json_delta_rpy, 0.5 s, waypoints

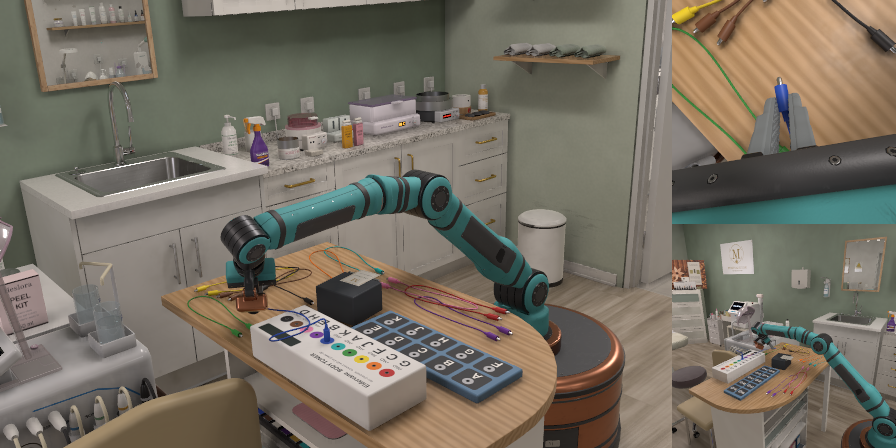R 962 -190 62, -35 -42 -84, -76 64 0, 11. Base. Camera 1858 1048 740, -65 -69 -32, -71 70 -6

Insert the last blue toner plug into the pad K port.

{"arm": {"position": {"x": -0.5, "y": 2.7, "z": 31.3}, "rotation": {"roll": 1.5, "pitch": -1.7, "yaw": -2.0}, "grip": 0.00}, "base": {"forward": -0.1, "left": 0.1, "turn_left": 0.0}}
